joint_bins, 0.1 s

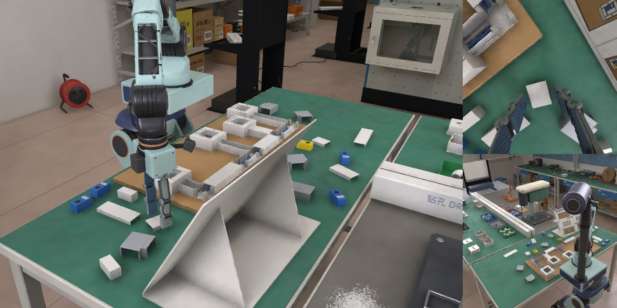R joints 60 58 10 65 -10 59 -117, 397 -518 35, 0 1 -100, 93 -37 -1, 55. Torso joints 333. Base. Camera 976 -1149 613, -46 77 -45, 85 52 2

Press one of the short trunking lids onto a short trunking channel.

128 129 128 127 128 128 128 102 128 128 128 128
